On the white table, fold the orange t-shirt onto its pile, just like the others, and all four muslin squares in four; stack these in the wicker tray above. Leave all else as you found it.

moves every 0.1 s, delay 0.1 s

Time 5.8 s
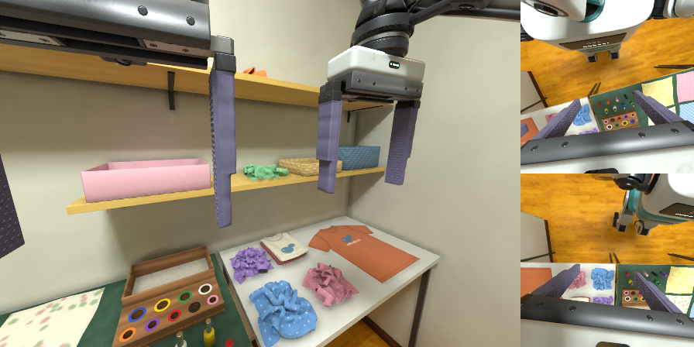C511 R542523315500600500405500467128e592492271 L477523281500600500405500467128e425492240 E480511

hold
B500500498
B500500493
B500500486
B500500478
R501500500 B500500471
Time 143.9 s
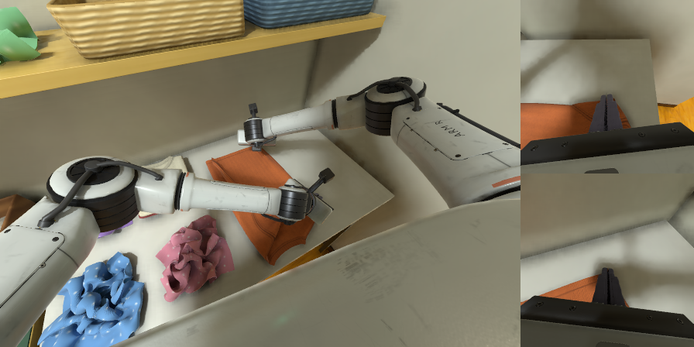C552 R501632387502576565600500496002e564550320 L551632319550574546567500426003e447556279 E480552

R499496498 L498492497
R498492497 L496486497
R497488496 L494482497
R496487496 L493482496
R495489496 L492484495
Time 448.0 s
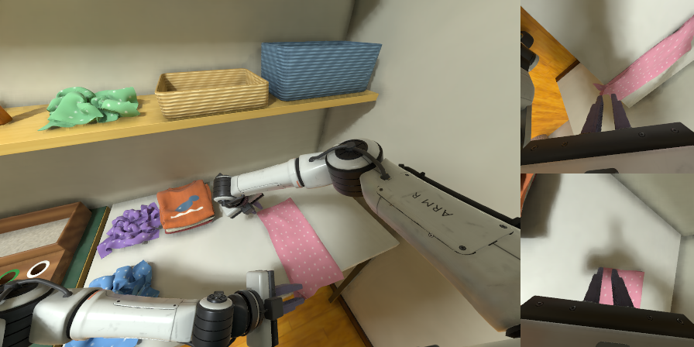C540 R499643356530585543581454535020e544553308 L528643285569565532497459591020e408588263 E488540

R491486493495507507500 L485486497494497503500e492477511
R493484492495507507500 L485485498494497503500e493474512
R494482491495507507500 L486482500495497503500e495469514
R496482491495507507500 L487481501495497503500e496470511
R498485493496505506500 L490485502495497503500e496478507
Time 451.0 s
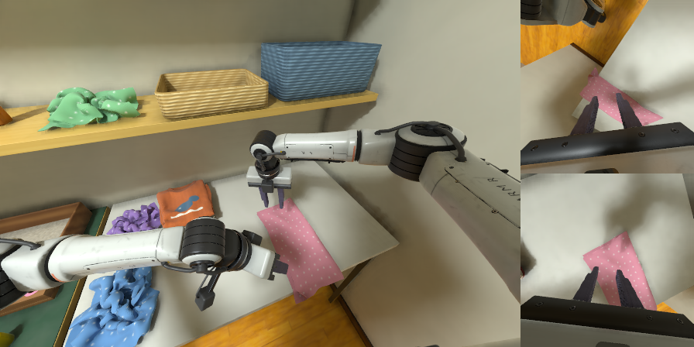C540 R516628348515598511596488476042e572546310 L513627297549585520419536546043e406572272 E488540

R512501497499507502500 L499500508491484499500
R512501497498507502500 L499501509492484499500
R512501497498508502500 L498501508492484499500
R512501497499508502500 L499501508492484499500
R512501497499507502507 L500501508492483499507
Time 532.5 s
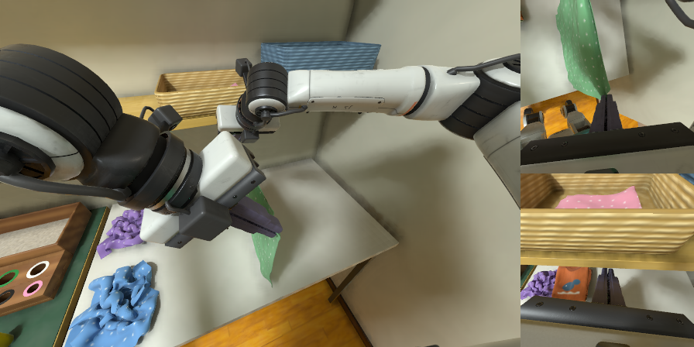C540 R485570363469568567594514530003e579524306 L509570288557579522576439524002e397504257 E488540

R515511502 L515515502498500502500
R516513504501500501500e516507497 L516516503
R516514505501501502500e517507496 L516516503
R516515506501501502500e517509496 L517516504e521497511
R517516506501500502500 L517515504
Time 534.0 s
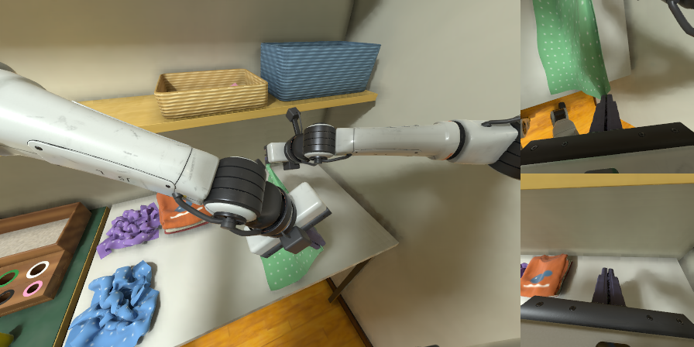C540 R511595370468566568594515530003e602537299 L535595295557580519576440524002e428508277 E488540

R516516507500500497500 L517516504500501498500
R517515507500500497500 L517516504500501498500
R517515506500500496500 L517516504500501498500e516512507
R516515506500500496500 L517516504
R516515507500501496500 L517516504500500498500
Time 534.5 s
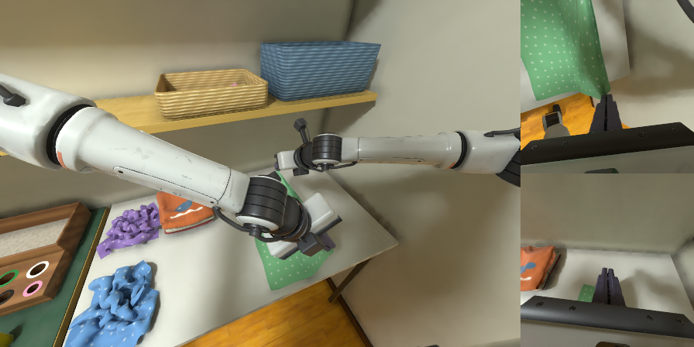C540 R520603373471568567595510530003e605540297 L544604298560578519575438523002e437515281 E488540

R516515507500500496500e501500499 L517515503
R512512506500500496500 L513512502
R509506504 L509508501500501499500
R504503502 L505504500
hold
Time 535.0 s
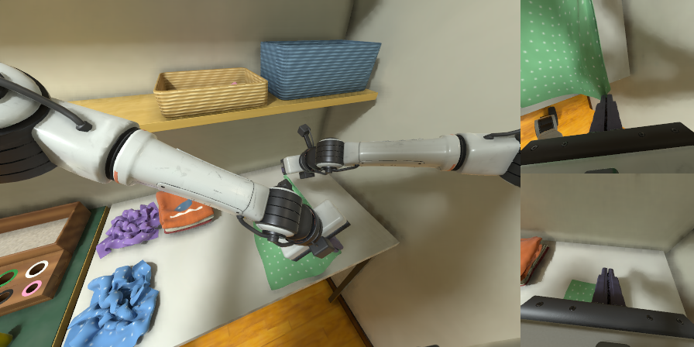C540 R527609376476570567595504530003e606541296 L550610300561577519574436523002e443521284 E488540

L501500498
hold
hold
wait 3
R496503500500500497500 L497504498500500499500
R492507499500500495500 L493508497500501498500
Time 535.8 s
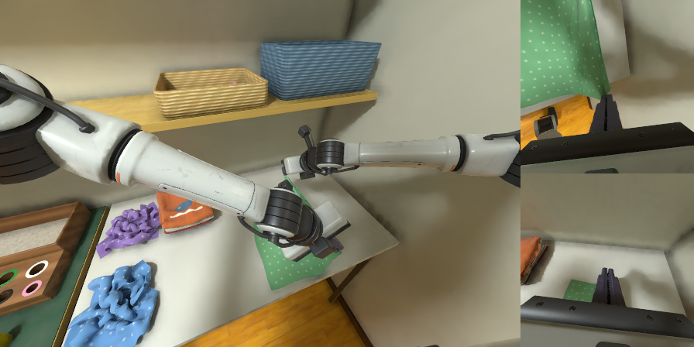C540 R527610376476571567595504530003e606541296 L550610301561577519573436523002e444522284 E488540

R488511499500501493500 L488512495
R486514498499502491500 L485515494500501498500
R486516497498502490500 L484517494500501497500
R486517497498502490500 L484517495500502497500e479520502
R486517497497502491500 L484517495500502498500e481518500
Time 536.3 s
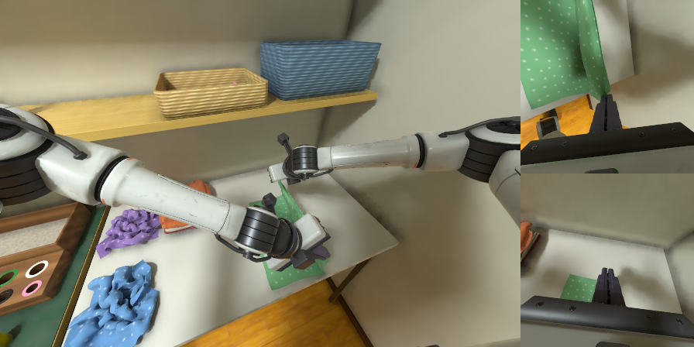C540 R520617374489575565595489528003e595542303 L543618299564574519571433521002e435531286 E488540

R486516498497502491500 L484518494500501498500e479521498
R487517497496502491500 L484518494500501498500
R487515498496502491500 L484517495500501498500
R487516498496502492500 L485517494500501498500
R486517497496502492500 L485517494500501498500
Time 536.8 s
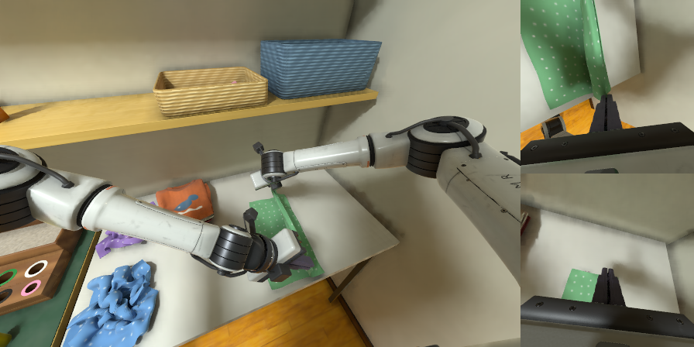C540 R513626373505581559593475526003e577544309 L534627296567572519569430519002e423541285 E488540

R486516497497503492500 L484518494500501498500e477526490
R486516497497503492500 L484518494500501498500e478524489
R486517497497502492500 L484518495500501498500e479522488
R486517497497502492500 L484518495e480522487
R486516498498503492500 L484516495500501499500e481520486
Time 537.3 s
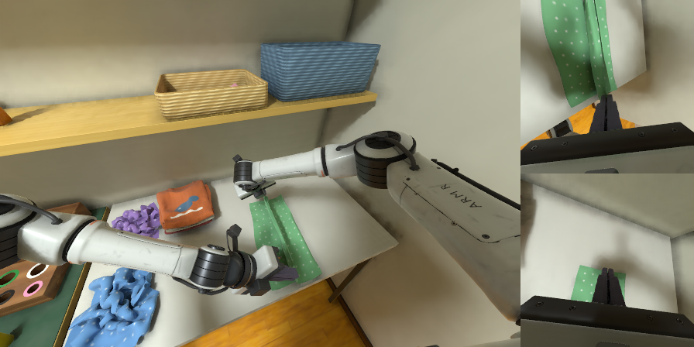C540 R506636371519583553590464524003e557551310 L526637294570569519567428518002e412556279 E488540

R485516497498503493500 L484516494500502498500e482518485
R485516496498503493500 L484516494e483517485
R486515497498503493500 L484515495500501499500e485513486
R488512498499502495500 L488512496500501499500e490507491
R492507499500501497500 L491509497e494502495
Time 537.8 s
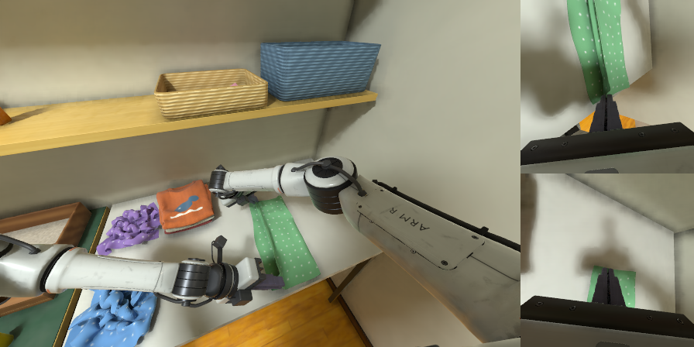C540 R497645369535582545585452520003e535560304 L516646292572567518565426516002e402566271 E488540

R496504500500501499500 L496505498500501500500e497500498
Le500499500
hold
hold
hold
R498498500 L499499498
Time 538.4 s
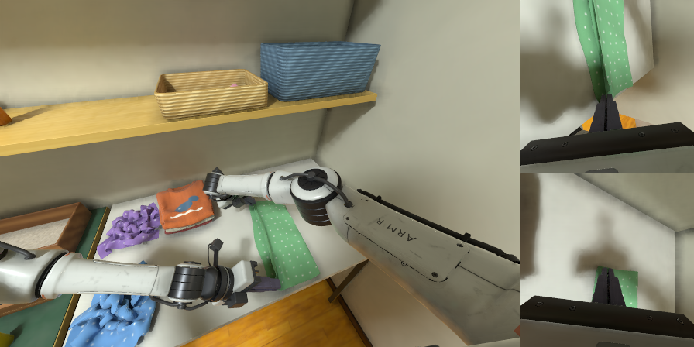C540 R495647369537581545585451520003e528563301 L514647291572567518565426516002e400568270 E488540

R496496499 L497497497
R493495498 L495497497
R491497498500500499500 L494498497e493498496
R492500498501500498500 L493501497499501498500e493503493
R492503498501499498500 L494504496500501497500
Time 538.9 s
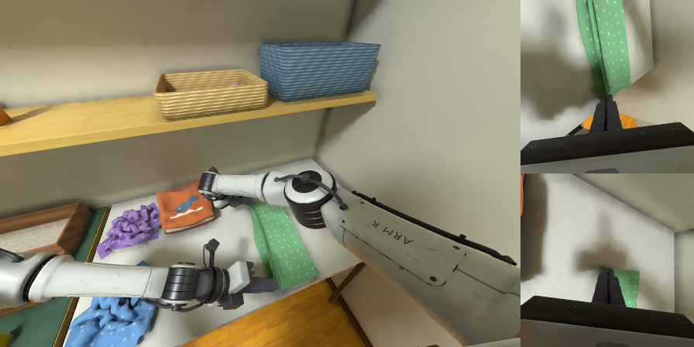C540 R492646367538581544584450520003e525563299 L512646290572567517565426516002e397567268 E488540

L496504497
R499501500 L498504498500500499500
R500500501501500500500 L499503498
hold
hold
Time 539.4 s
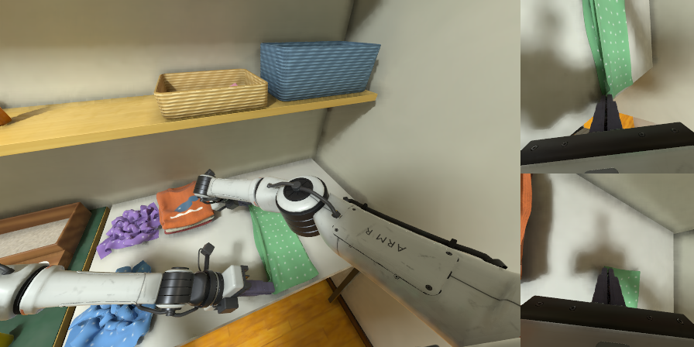C540 R491647367539580545583448520003e522565296 L510648289574565518563424515002e394570264 E488540

hold
R500500501500500501514 L500499501500501500514
R500499500499500502500 L500498502500501499515
R501499500499500503500 L500497503
R500499499499500503500 L499497503
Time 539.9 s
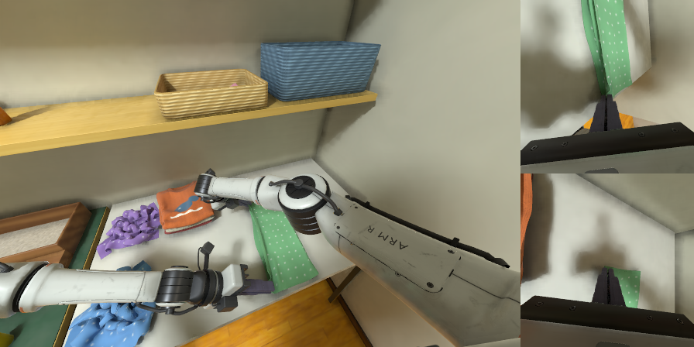C540 R491646367538581544584450520003e523564297 L510647290575564517562423515002e395569265 E488540

R499498499499500504500 L496498501
R496495498499500506500 L493497499
R496490497498501508500 L491495497500500501500
R498487495497501510500 L491492497499501502500
R503485496497502512500 L491487498498504507500
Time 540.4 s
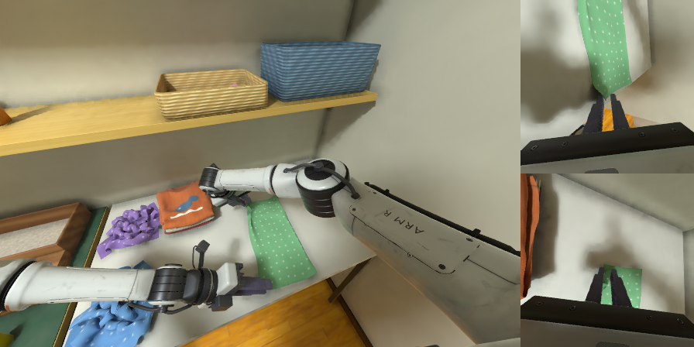C540 R489643366529586542589460521017e531560302 L507645289574565517563424515017e393566265 E488540

R507484497496504514500 L490484500498506512500
R510486496496506514500 L491483503498508514500
R512489496497507512500 L492484505498508514500e546420528
R508494498498504507500 L494490505499505509500e529454513
Le501498500
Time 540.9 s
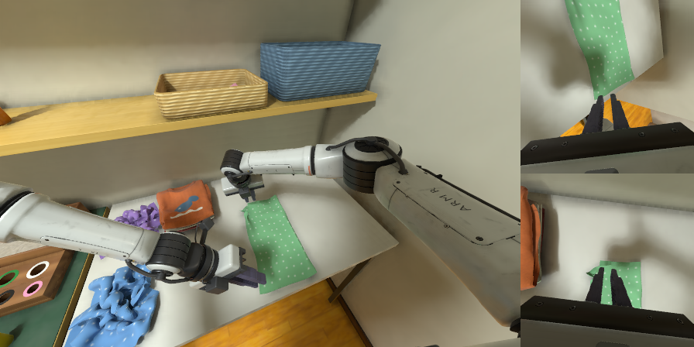C540 R494636364511593536598484513017e551553309 L502636291561579507579439508017e405534277 E488540

Le482521493
R499500499 Le479530490
Le480532489
Le483532488
Le485532487
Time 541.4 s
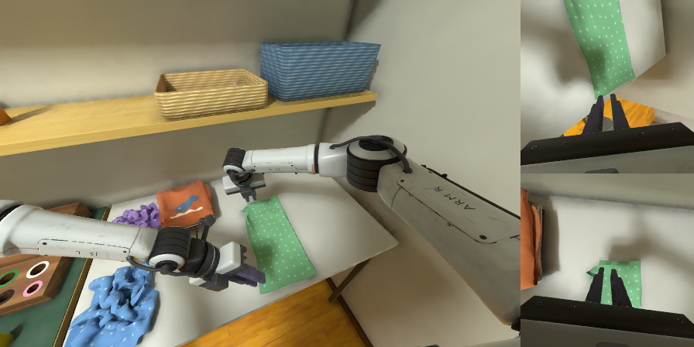C540 R494635363510593536598484514017e553552310 L502636291560580506580440508017e399543273 E488540

R500500500500501500510 L500500501500500500510e488532487
R506499499499505502500 L498495504501503503500e496514495
R514497497498511505516 L496489506502508508515e507491507
R521495496498514507500 L496485509503511510500e514479513
R523496495498515507507 L495485510503512511507
